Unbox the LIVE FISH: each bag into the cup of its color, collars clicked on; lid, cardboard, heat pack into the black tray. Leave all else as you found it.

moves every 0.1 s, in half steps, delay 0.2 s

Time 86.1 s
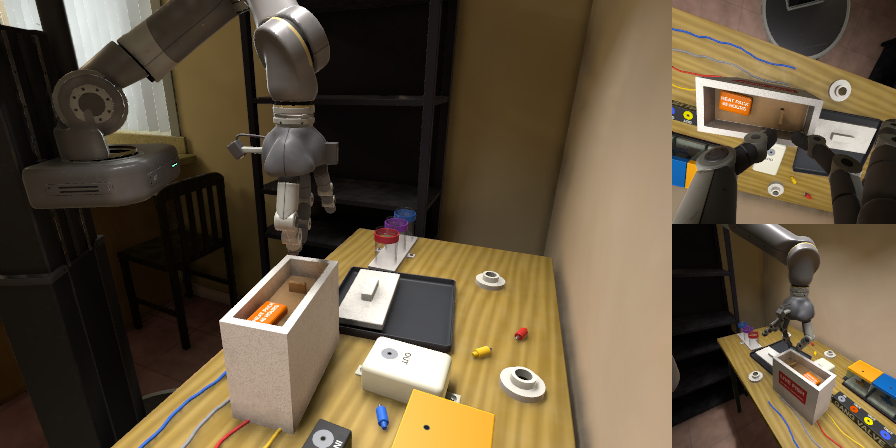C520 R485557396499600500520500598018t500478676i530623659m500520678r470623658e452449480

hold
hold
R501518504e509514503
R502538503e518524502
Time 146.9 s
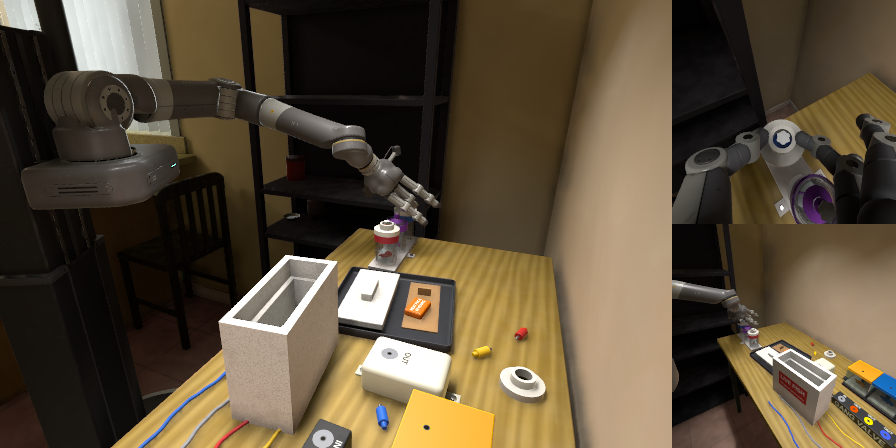C520 R550585528561571536553498415033t500468676i530600674m500525677r470601674e420510538

R498538501r500498501
Rr500498501
hold
hold
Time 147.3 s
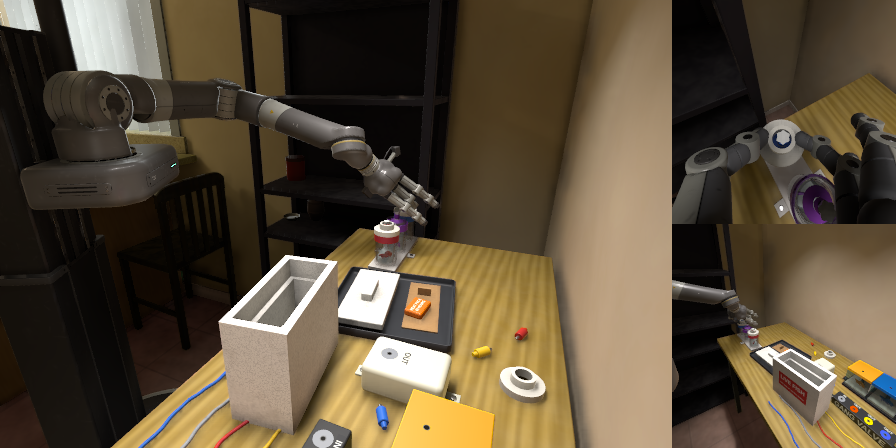C520 R550585528562570536553497415033t500468676i530596676m500524676r470597675e420510538

R498518501t500509498i500502499m500490498r500502499
R500498500t500500499i500514492m500501500r500514493
R501476497t500491500i500522487m500513501r500521488
R502454489499502503500t500487500m500517501r500520488
R506444462498508501500t500487500i500516489m500517501r500514490
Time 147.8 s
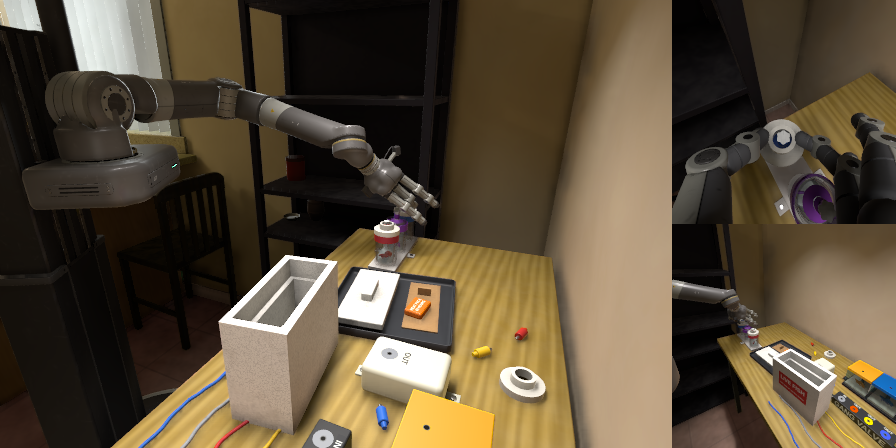C520 R550585528560571535553498415033t500468676i530598675m500525677r470599675e420509538

R511454433499516503500t500492500i500511491m500509501r500509492
R515478406499522503500t500497500
R519500390499526503500r500505496
R520512384499526503500r500508493
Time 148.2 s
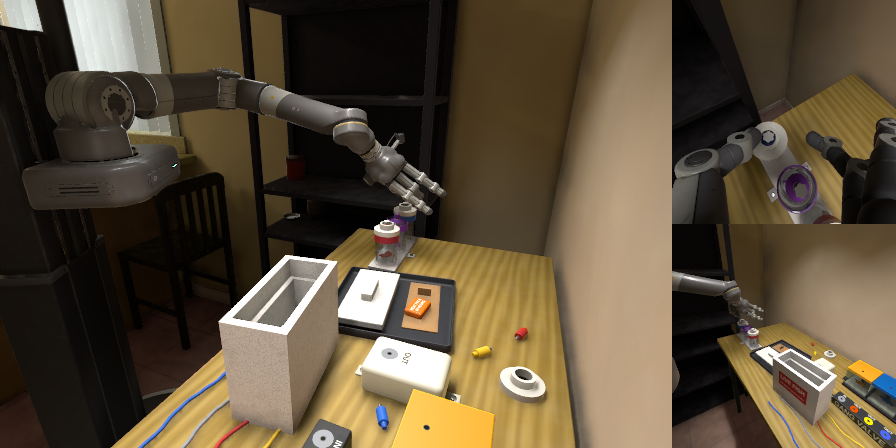C520 R552575520561572531547498412062t500456676i530621661m500541678r470619662e421502537

R520516384499528503500
R520518384499528503500r500505496
R520518384497528502500r500501499e541524475
R519518383497528502500
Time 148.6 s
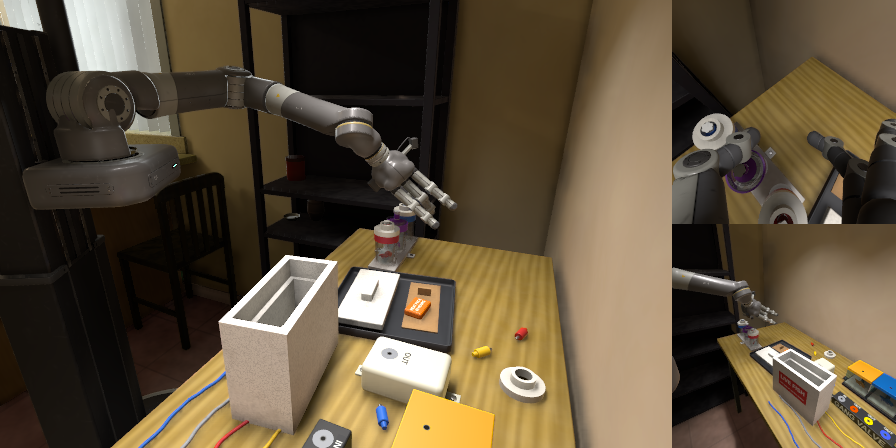C520 R556577494565574518529499404063t500456676i530623659m500542678r470624658e430502533

R518516385499526503500
R520516384499526503500
R520516384499528503500
R521516386499528503500
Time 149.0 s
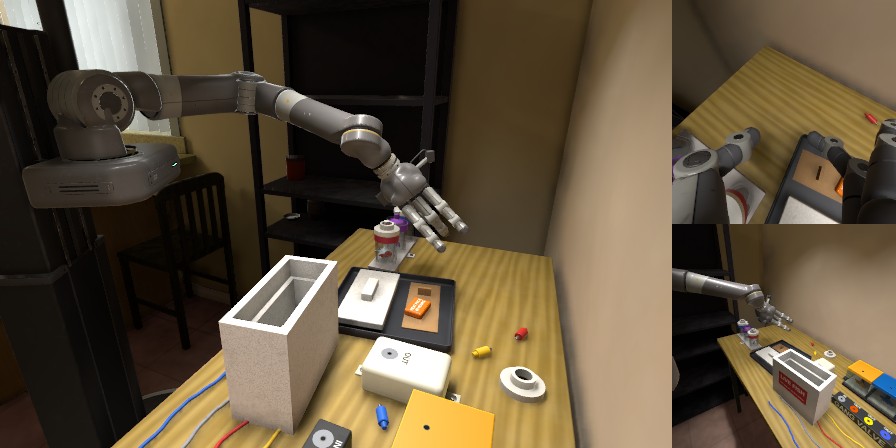C520 R560581468565575504508498400063t500456676i530623659m500542678r470625657e440506526

R520516384499528503500
R520516384499528503500e549520447
R520516384498528501500e548526442
R521516386498526501500e546520439
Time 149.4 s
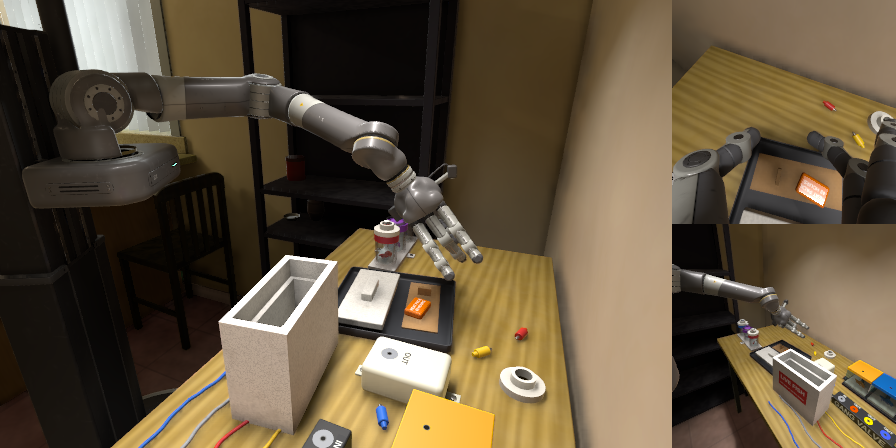C520 R565584442563577491487498401063t500456676i530623659m500542678r470625657e452508515

R521514386499526503500e546518432
R520516384499528503500
R521516386500528500500
R519516390501526502500
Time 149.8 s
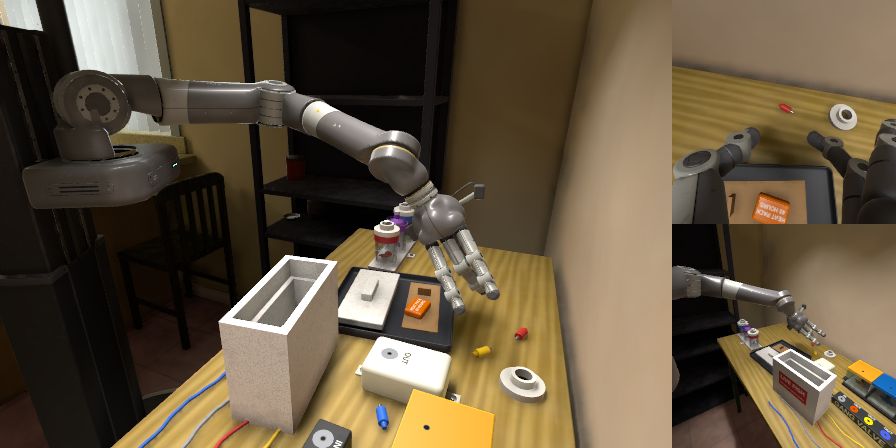C520 R570588416558579478467498405063t500456676i530623659m500542678r470625657e463512501

R518516395501524502500
R516516408500522500500
R514518426500518500500
R509522449500512500500
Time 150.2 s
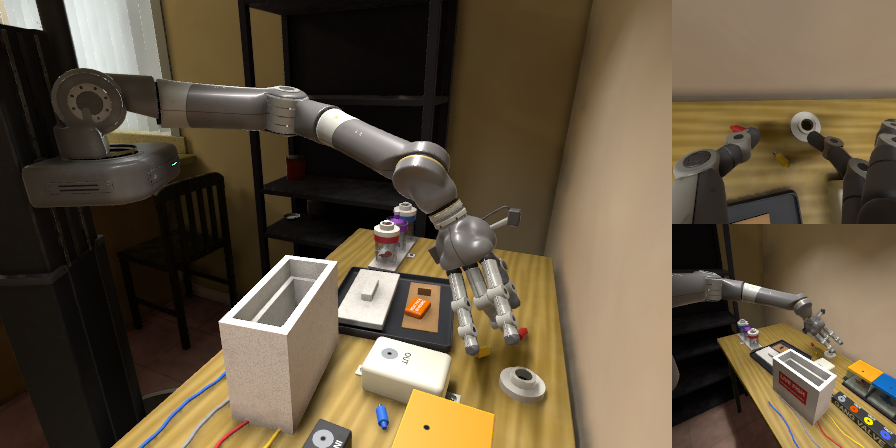C520 R574592391551580468449498414063t500456676i530623659m500542678r470625657e471515483

R505524468500508500500
R503514486
R501504497
hold
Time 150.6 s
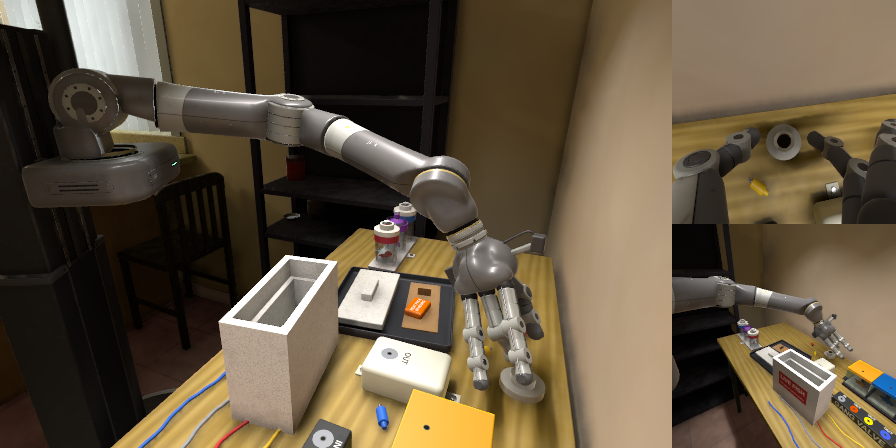C520 R576597379547580463440498420063t500456676i530623659m500542678r470625657e474519471

hold
R498516501t500504500m500495500
R497534502t500505500
R496544501497500499500t500505500m500494500
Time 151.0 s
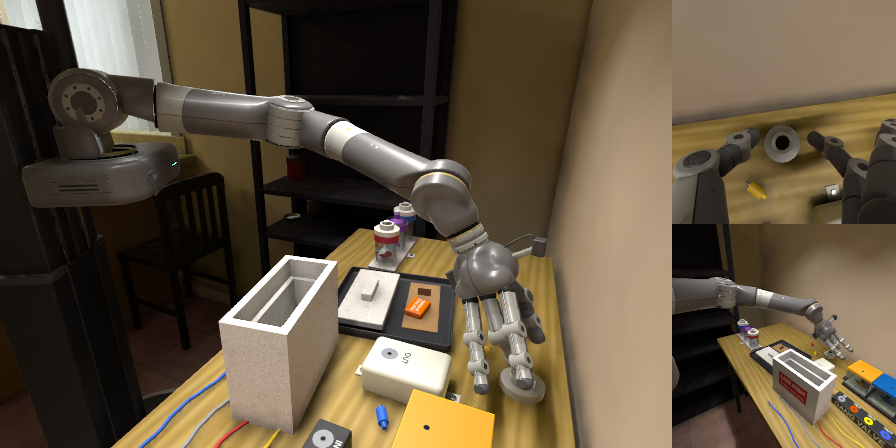C520 R576597378547580463440498420063t500456676i530623659m500542678r470625657e474520471

R497544499t500505500m500494500e494534499
R498538501500500500500t500505500m500494500e497530495
R500526500t500505500m500494500
R500514500t500505500m500494500
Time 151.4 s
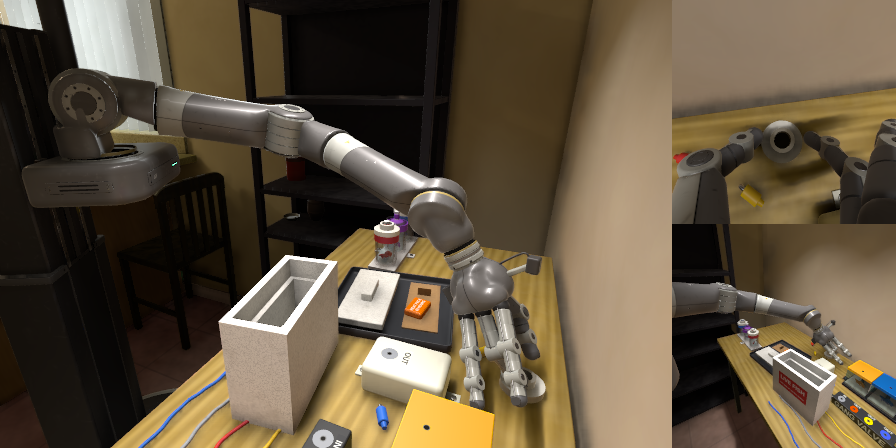C520 R576606378547580462440497420053t500460676i530623659m500536679r470625657e474526470

Rt500505500m500494500
Rt500505500m500494500
Rt500505500m500494500
Rt500505500m500494500
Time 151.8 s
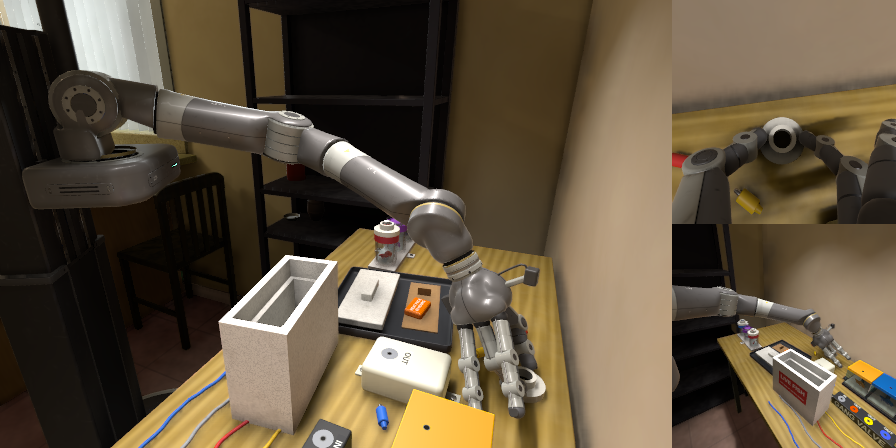C520 R575609378547580462440497420041t500466676i530623659m500530679r470625657e473528470

Rt500499500m500498500
Rt500503499i500501499m500494498r500498501
Rt500507498i500498502m500489496r500495504
R500498500t500510497i500494505m500486495r500493506
R498480504500498500500t500507498i500491507m500491497r500492506
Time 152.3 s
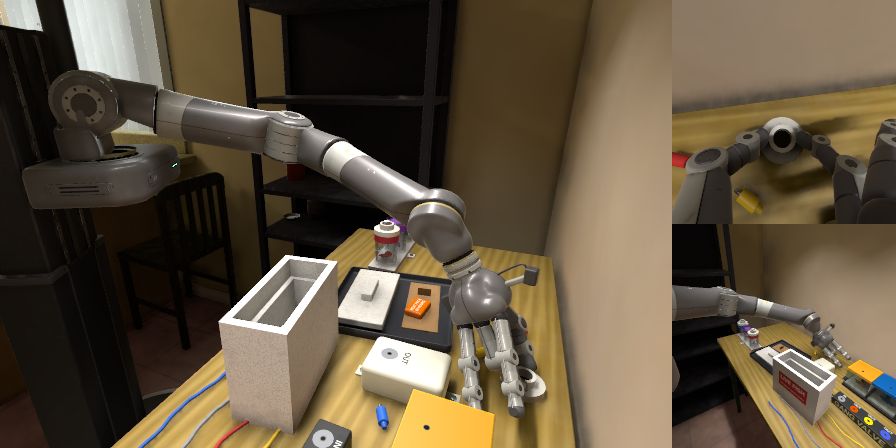C520 R575609378547580462440497420034t500468676i530623659m500526679r470624657e473528470

R497458514500496500500t500505499i500492506m500496499r500492506
R490446540500490500500i500497502r500492506
R482450567500484500500r500492505
R474456588500480500500m500494498r500492505
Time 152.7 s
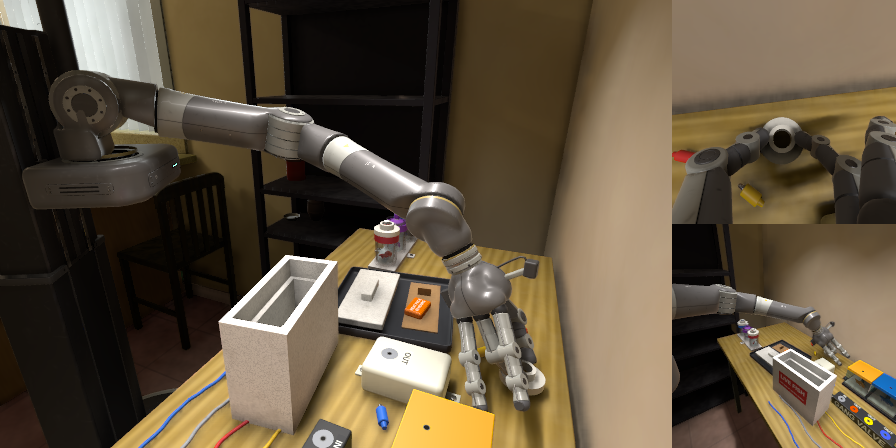C520 R575605380548580463441497419033t500468676i530612668m500524678r470615664e473525472

R471464602500474500500t500506498i500503498m500492498r500492505e469470587
R470472608498472501500t500507498i500502499m500491497r500492504
R469474611499472503500t500508498i500501499m500490497r500492504
R471474612501472502500i500499501m500488497r500492504
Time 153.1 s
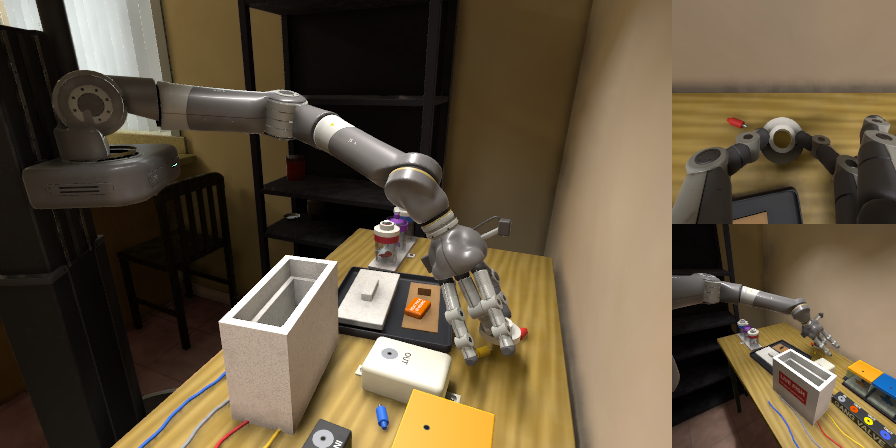C520 R570595398553579471455498411033t500468676i530609670m500525678r470607670e469517489

R469474611501472502500t500509497i500498501m500487496r500494503
R470474608501472502500i500496502e455474563
R471474610501472502500e453476559
R471474610501472502500i500495503r500498501e451478556
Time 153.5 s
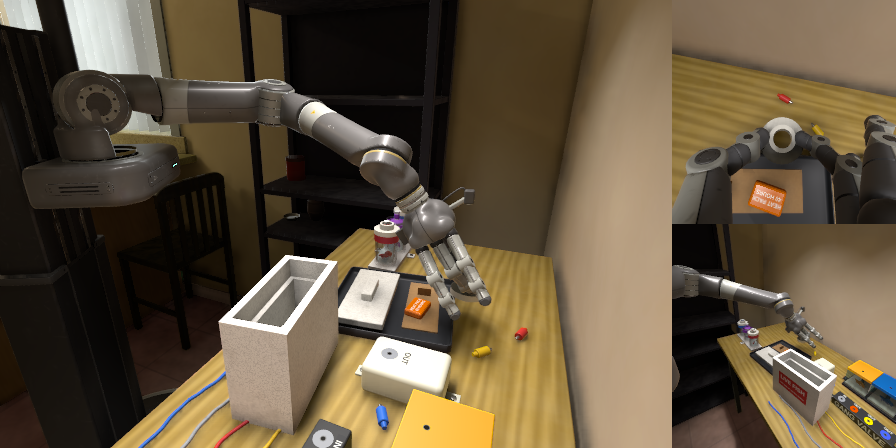C520 R563589423558579482474497403033t500469676i530609669m500525678r470598675e459510506

R471474610501472502500i500494503e448472553
R471474610500472500500e448470548
R472474611500472500500e447472544
R472472611501472502500i500496502e445476543
